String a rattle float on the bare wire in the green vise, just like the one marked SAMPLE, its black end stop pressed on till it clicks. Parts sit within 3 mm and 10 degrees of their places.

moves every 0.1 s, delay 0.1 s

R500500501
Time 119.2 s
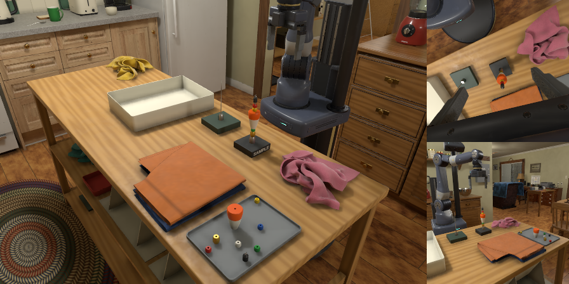C531 R552576500500600499553500415110e582522579

B500504503
B500513511
B500526521
B500539531
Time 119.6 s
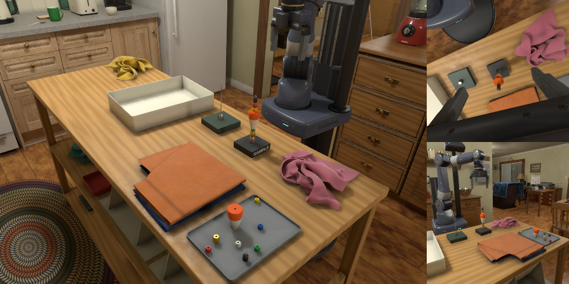C531 R558576494500600499556499417110e586522574

B499549539
B499556545
B498561549
R500499500 B498562550
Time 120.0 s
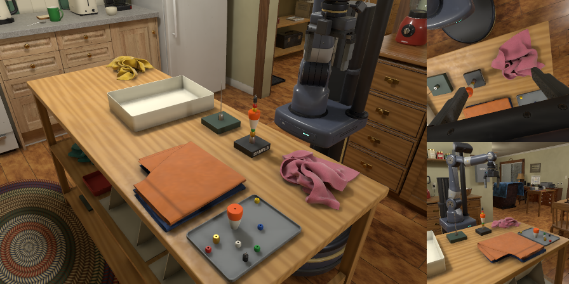C531 R585576470500600499567500425110e602522553

B498560549
B499556546
B499549540
B499539531
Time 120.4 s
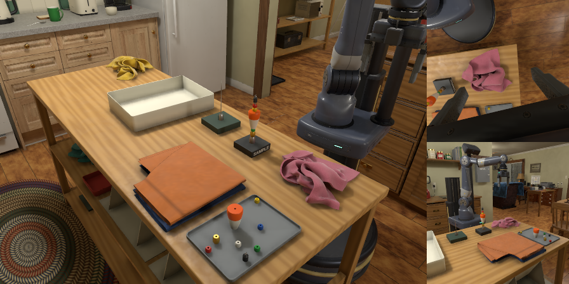C531 R617576449500600500576500435110e621522534

R498499503 B499527522
B500514512
hold
hold
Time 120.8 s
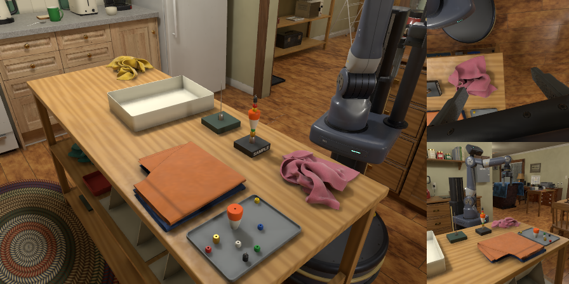C531 R627575444500600499579500439110e628522529

hold
hold
B502500500
B511498500
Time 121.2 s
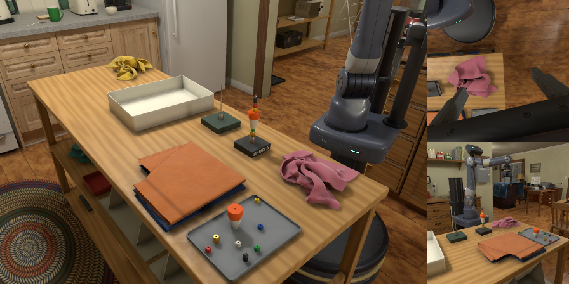C531 R627576444500600499579500438110e628522529

B525496500
B535495500
B533495499
B521497499
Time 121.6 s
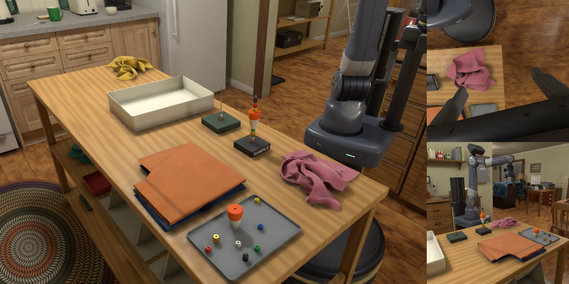C531 R617576435500600500579500438110e619522520

hold
hold
hold
hold
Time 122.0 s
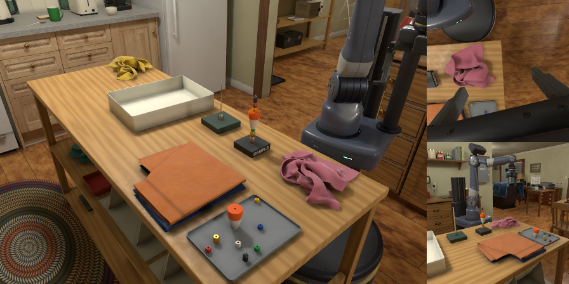C531 R616575434500600499579500438110e618522519

hold
hold
hold
R489502496500496500460
R476505491501491499460
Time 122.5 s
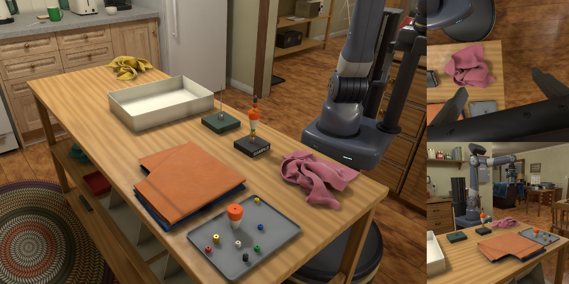C531 R616576434500600499579500439110e617522518

R463507486502485499460
R456509483502480499460
R452510481502477499500
R450510481502476499500
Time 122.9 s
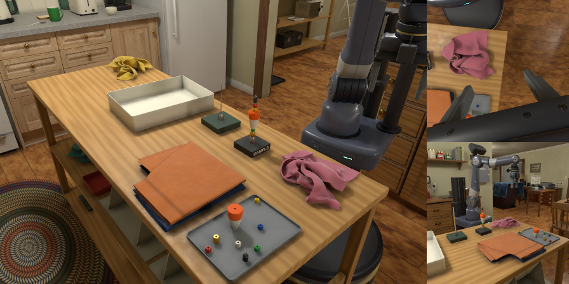C531 R599579427501600502592500460078e613524507

R450510482503474499500
R450510482503472500500
R449511481503470500500
R449511481503470501500
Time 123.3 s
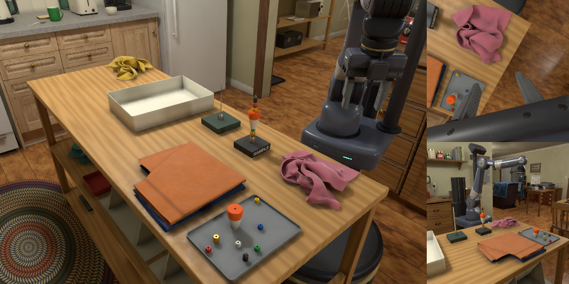C531 R578584418501600507600499500060e604530491

R450511481503469501500
R450511481503469502500
R451512481503469502500
R451513481503468503500
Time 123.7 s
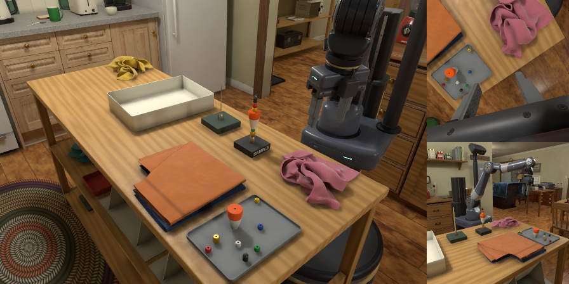C531 R556589409495599512590500545060e593541477

R452515482503469503500
R453517482502469503500
R456519486502468503500
R459520491501468504500
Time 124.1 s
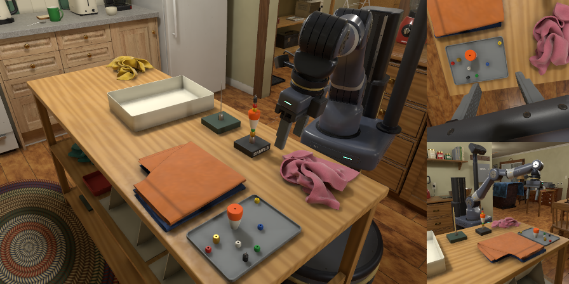C531 R535596401486598512559499580060e583555466

R461522492500469504500
R462526492500470504500
R464531489500471504500
R467535487500473504500
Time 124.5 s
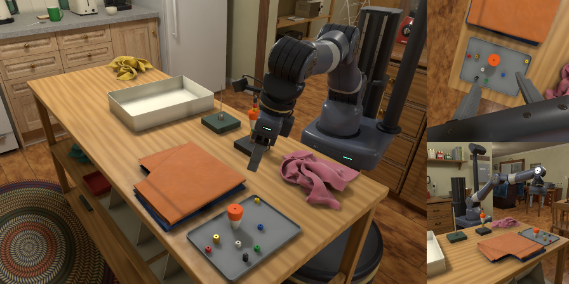C531 R518607397477597504518500598060e576562465

R470541485499474504500
R473545484499475504500
R479547483499477503500
R484549483498480502500
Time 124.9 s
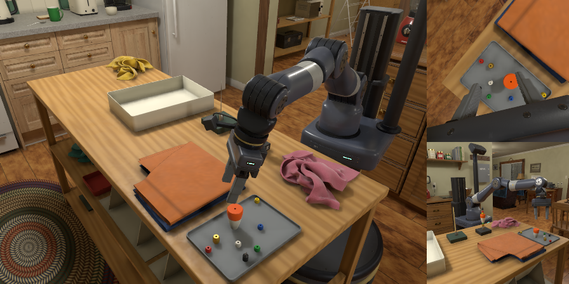C531 R505625390472596495479499598060e570572461

R491540487498487502500
R496528492499494501500
R499514496
R500505500
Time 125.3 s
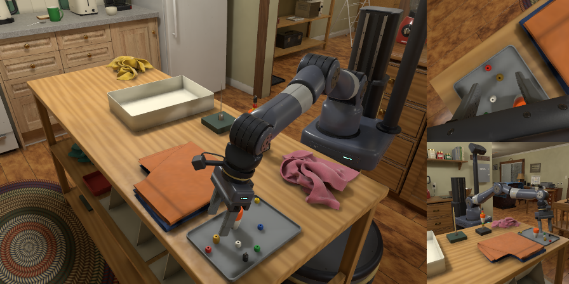C531 R501641385472595489463500593060e567579459

R501499501499500501500
hold
hold
hold
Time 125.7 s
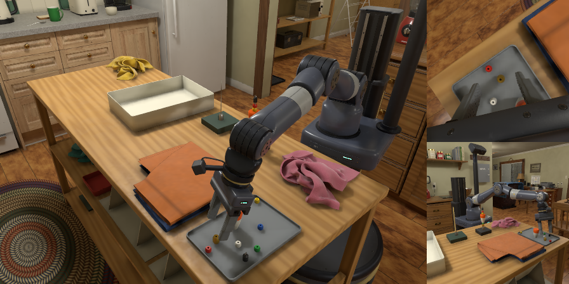C531 R501642384471595488463500593060e568578460

hold
hold
R500498502
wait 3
R501507502500500500470
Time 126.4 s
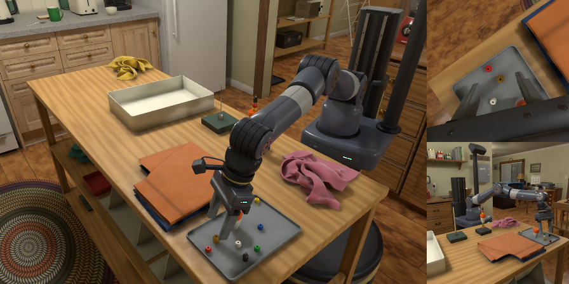C531 R501642385471595488463500593060e568577460

R502515503
R501519503
R501519502
R501517502
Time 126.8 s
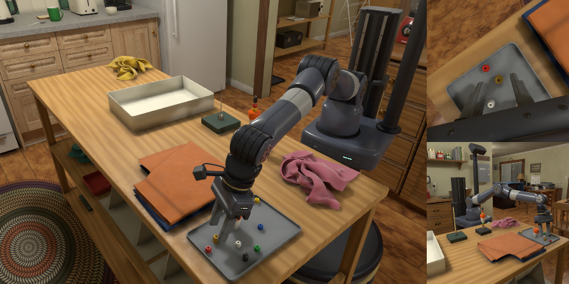C531 R502648385471595488463500593034e567578460

R501512501
R500506501
hold
hold
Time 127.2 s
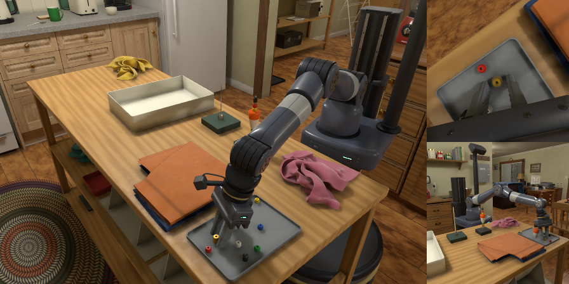C531 R502653385471595489463500593030e567579459

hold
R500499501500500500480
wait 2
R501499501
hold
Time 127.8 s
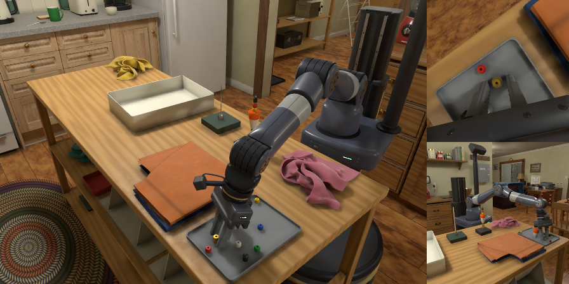C531 R502653385471595489463500593021e567579459

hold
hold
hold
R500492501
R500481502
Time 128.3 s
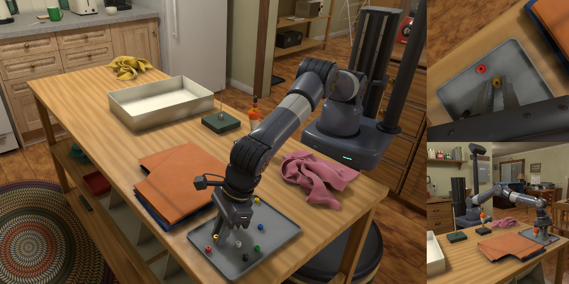C531 R502652385471595489463500593016e567579459

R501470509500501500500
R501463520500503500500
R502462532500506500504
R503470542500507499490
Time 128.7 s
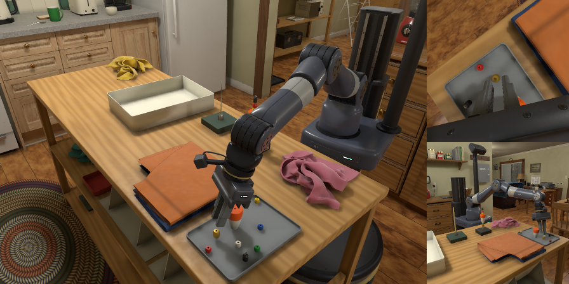C531 R502638393470595490468500595011e570566465

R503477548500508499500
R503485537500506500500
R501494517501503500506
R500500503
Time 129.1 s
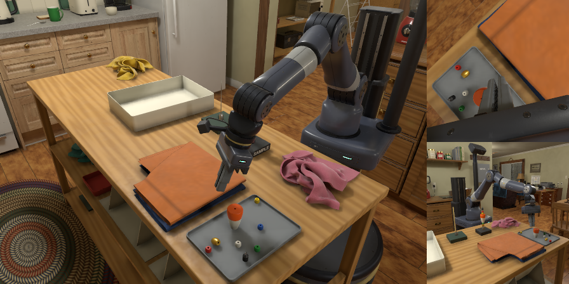C531 R503631408470595492475500597008e573553475

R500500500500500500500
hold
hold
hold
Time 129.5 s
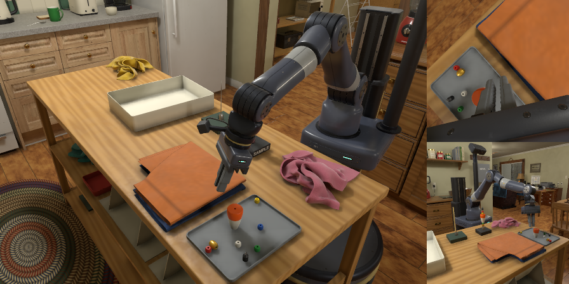C531 R503631407470595492475500597011e573554475

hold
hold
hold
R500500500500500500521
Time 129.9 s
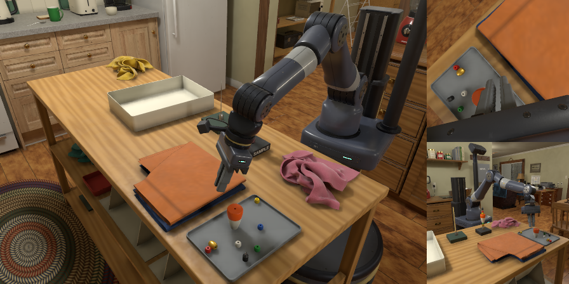C531 R503631407470595492475500597011e573554475

R499502492500497500500
R497504483500493501500
R496507476500489501500
R495508472499486501500
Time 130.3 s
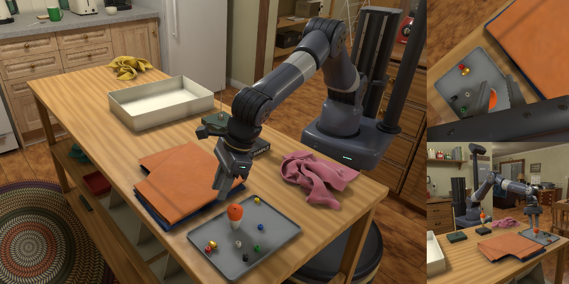C531 R502633400470595490466500594032e571559471

R495510471499485501500
R496511472499485501500
R496515472499485501500
R497517475499486501500
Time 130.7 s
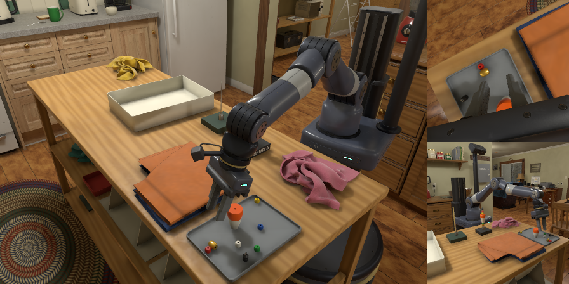C531 R500639388472594482446500584032e567571464

R499518482499491501500
R500516489499495501500
R500509495
hold
